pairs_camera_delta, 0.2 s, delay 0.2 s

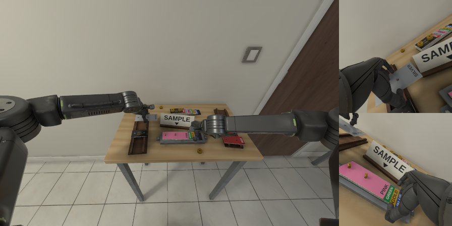R 118 112 590, -23 75 62, 0 -64 77, 32, tips 13 9 92, 13 70 93, 5 37 62, -8 34 55, -18 33 50. L -123 26 627, 15 75 64, 8 64 -77, 29, tips 13 -11 91, 13 -67 91, 6 -38 54, -9 -36 49, -17 -33 45. Base. Camera 507, 0 -77 -64

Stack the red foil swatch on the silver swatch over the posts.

R: position x=+112 y=+0 z=-10 rotation rx=-0.5 ry=+3.9 rz=+0.3 grip=+1 thumb thumb_x=+0 thumb_y=+0 thumb_z=+0 index index_x=+0 index_y=+0 index_z=+1 middle middle_x=+0 middle_y=+0 middle_z=+0 ring ring_x=+0 ring_y=+0 ring_z=+0 little little_x=-1 little_y=+0 little_z=-1 | L: position x=+100 y=+33 z=-38 rotation rx=+0.0 ry=+1.6 rz=+1.5 grip=-15 thumb thumb_x=+0 thumb_y=-5 thumb_z=-1 index index_x=+1 index_y=+5 index_z=-1 middle middle_x=+0 middle_y=+0 middle_z=+0 ring ring_x=+0 ring_y=+0 ring_z=-1 little little_x=+1 little_y=+0 little_z=+0 | base forward=+0 left=+0 turn_left=+0.0
